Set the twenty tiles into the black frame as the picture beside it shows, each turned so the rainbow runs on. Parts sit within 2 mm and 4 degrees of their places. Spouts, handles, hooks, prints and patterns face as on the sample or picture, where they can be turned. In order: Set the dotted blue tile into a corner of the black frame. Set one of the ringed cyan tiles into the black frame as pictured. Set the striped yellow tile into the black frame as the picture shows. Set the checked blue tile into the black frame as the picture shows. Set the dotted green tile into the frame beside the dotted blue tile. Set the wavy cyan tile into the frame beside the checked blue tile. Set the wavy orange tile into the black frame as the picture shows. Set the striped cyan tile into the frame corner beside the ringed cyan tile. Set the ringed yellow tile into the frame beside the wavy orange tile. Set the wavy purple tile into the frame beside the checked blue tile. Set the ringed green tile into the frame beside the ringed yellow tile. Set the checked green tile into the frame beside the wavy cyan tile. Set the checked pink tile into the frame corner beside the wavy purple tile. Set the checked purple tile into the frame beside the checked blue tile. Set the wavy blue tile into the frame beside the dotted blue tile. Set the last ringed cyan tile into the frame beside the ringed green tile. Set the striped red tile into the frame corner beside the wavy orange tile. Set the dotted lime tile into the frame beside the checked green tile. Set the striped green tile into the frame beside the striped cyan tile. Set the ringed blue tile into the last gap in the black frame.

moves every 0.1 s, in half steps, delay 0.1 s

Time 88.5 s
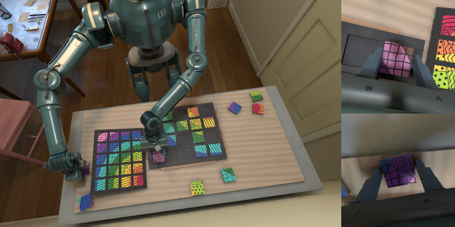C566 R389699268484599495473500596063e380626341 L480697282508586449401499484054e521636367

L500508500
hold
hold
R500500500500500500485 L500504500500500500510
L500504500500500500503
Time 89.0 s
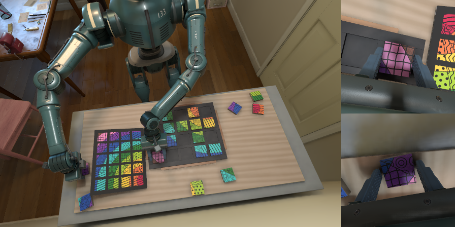C566 R389699268484599495473500596063e380626341 L480698281508586449401499484054e521637367

hold
hold
hold
R500490500 L502492501
R500478500 L502480501
R500466500 L507470505502502501500
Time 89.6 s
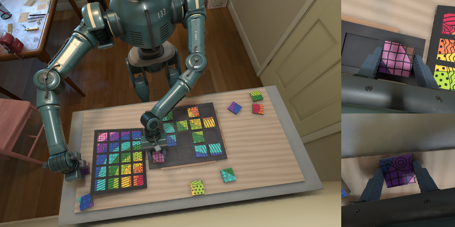C566 R389699268484599495473500596053e380625341 L480698282508586449401499484057e521637367

R500460500 L514468509502504501507
R504452501500498500500e495470502 L533476520506508500500
R512446502500490500500 L548486532509514499500
R528444506500472500500 L566494542513516500500
R548450508500454500500 L574498549513518500500
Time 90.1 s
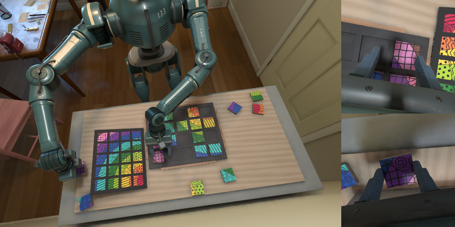C566 R389688268484599495471500596053e378619342 L486692285505587452401500490064e532632367

R571464510500438500500 L579500553513520500500
R588482514502426501500 L583502554515520499500
R602494517502418501500 L583504554515520499500
R607498516501416498500 L583502554513520498500
R609500517501416498500 L583502554513518498500
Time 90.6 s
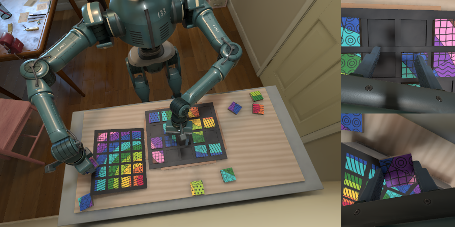C566 R408680271488598487424499564053e377614342 L506691299497592462400500507064e557631375

R609502517501418498500 L583500553513518498500
R609502517500418500500e534498487 L581502552514518496500
R608500519500418500500e539496486 L583502554514520496500
R608500519500418500500e546500484 L583502554514520496500
R609500517501418498500 L581500552512518496500
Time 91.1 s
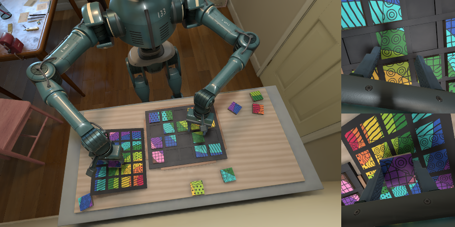C566 R437680276501598483400500494053e385614339 L527691313493596473403500525064e575630388

R609500517503416499500 L581500552512518496500
R607500516500416500500 L581500554512520496500
R609502517500416500500 L583502554513520494500
R609506517500418500500 L583502554513520494500e531488549
R609514517501418498500 L583502553513518494500e529488550
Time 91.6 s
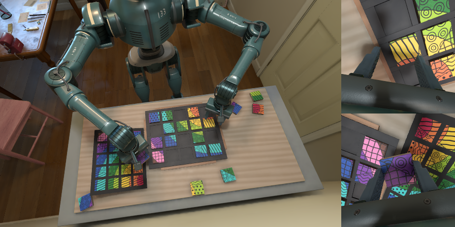C566 R465680280512599488431500428053e401617335 L549691328492598484409500542064e587628402

R605524516501418498500 L581500552511518493500e526486547
R595538514500420500500 L581504554512520491500e523496548
R582544514500426500500 L578506551511520493500e520496545
R560544510498444499500 L569512545511518493500
R539540505498462499500 L557518537509514493500
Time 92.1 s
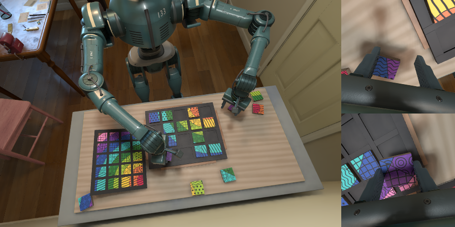C566 R491687284517599500495501400053e427625336 L570692342496600495418500557064e593626415

R517530500498480499500 L538520524506510494500
R506522500500492500500 L523520514503506497500
R500512500 L511512506503504499500
R498504499 L502506501
L498502499
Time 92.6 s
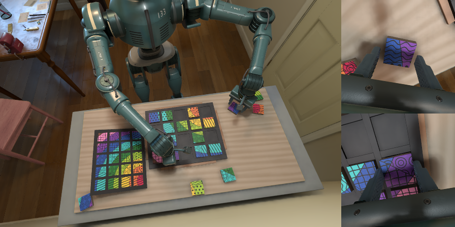C566 R496695285517599503513500401053e436630338 L579696348500600500423500564064e595627419

hold
R500500500
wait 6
R500504500 L499504502500498500500
R500506500 L499510504500496500500
R500510500 L499516504
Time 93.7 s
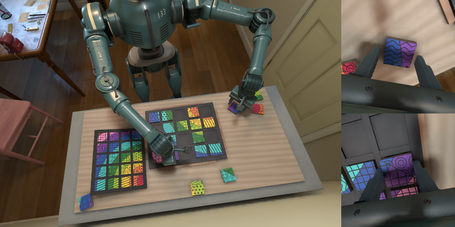C566 R496695285517599502513500401053e436630338 L579697348500600500423500564064e595627419

R500510500 L499518502
R500510500 L500514500
R500508500 L500508500
R500506500
hold
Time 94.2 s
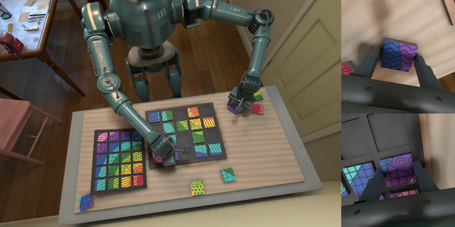C566 R496697285517599502513500401053e437631339 L579700348500600500422500563064e595628419

hold
R500504500502500501510 L500502500500500500485
R500504500502500501503
hold
hold
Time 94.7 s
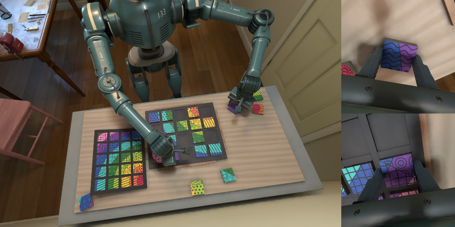C566 R496698285517598503513501401056e437632339 L579700348500600500422500563054e595628419

R500498500 L501498498
R500488500 L500488500
R497478501 L498478499
R493468502 L496468499500498500500
R486464504499500502507 L489462496500496500500
R471466509 L471458492500492500500
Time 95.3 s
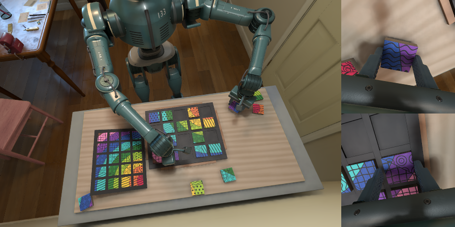C566 R496694285517599503513501401056e435630338 L578696348500600500422500563054e595627419

R454470516499500504500 L448462486500486500500
R436476520501502504500 L421474478500480500500
R428480523501500504500 L402486472500476500500
R423484526501500504500 L390494468498476499500e470494434
R420484527501500504500e411478500 L385498466498476499500
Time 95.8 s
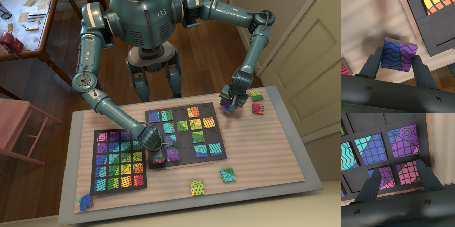C566 R483686289514599502513500401063e416623334 L563688344500600500414500551054e592625411

R419484527501500504500e415476506 L380500466499474502500e451500421
R421484525501500504500 L381500465499474502500
R422488528501500504500 L384502468499474502500
R423482526501500504500 L385498466498474499500
R420482527501500504500 L382500467498474499500
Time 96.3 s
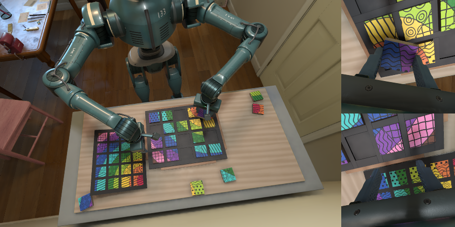C566 R462682296510599501513500401063e394618336 L532688334500600500405500530054e579625392

R421484525501500504500 L381500465498476499500
R421484525501500504500 L383500465497476501500
R421484525501500504500 L383500465497474501500
R420484527501500504500 L383500465499474502500
R421484525501500504500 L387502467499476502500
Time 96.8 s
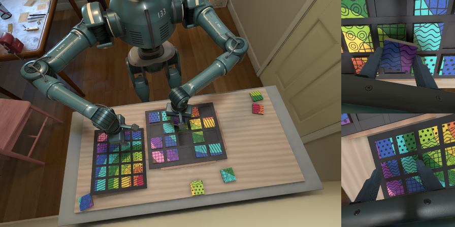C566 R442678303507600501513500401063e375616343 L501688325500600500400500508054e557627375

R423484526501500504500 L396508470497476501500
R423486526500500506500 L412514473498478499500
R426488525 L435522479498484499500
R431492522501500504500e453496543 L460528488497490501500
R442494520501500504500 L481528493497494501500
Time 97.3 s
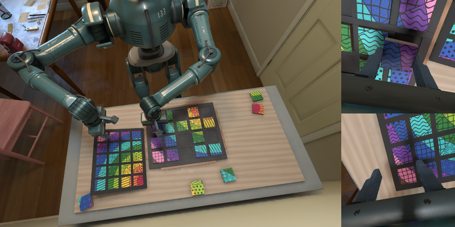C566 R421674310503600500512500401063e359616354 L476691318500600500401500488054e532629367

R456496516 L494520498
R473498510501500503500 L501510498
R486500504 L501506498
hold
hold
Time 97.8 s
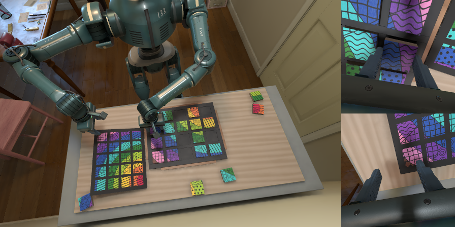C566 R411673313500600500513500401063e353616361 L474696317500600499401500485054e529631367

hold
L500504500
L500508500
L498510499
L498508499
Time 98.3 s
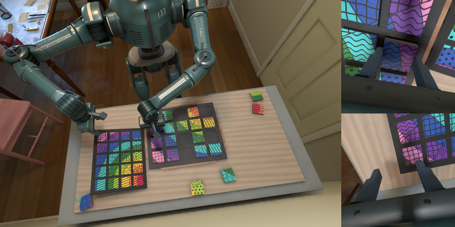C566 R411673313500600501513501401063e353616361 L474697317500600499401500485054e529632367

L500508500
L500512500
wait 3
L500500500
hold
hold
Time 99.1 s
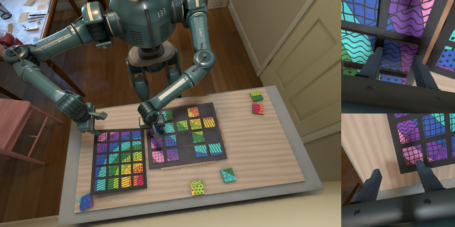C566 R411673313500600501513501401063e353616361 L474698317500600500401500485054e528633367

hold
L500500500500500500510
L500500500500500500503
L500498500
L500490500
L500480500
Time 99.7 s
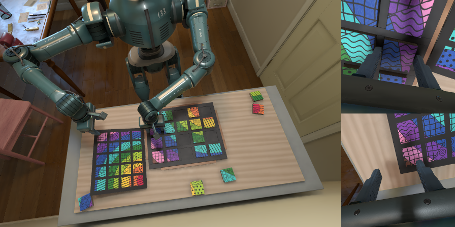C566 R411673313500600501513500401063e353616361 L474698317500600500401500485057e528633367

L500468500
L500460500500498500507
L500450500
L499448502
L500450500
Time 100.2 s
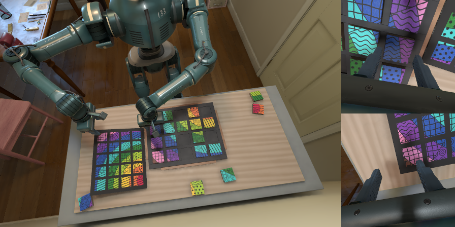C566 R411673313500600500513500401063e353616361 L474689317500600499401500484057e529628367

L500462500
L502480501
hold
hold
hold
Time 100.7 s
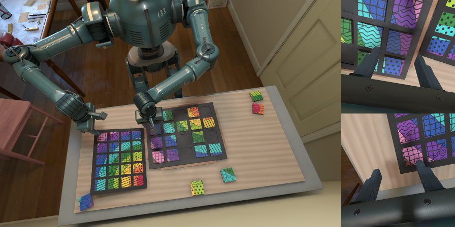C566 R411673313500600501513501401063e353616361 L474681317500600499401500484064e530624366

B500501502
B502506510
B504514522
B506522534
B507528544
B508532550
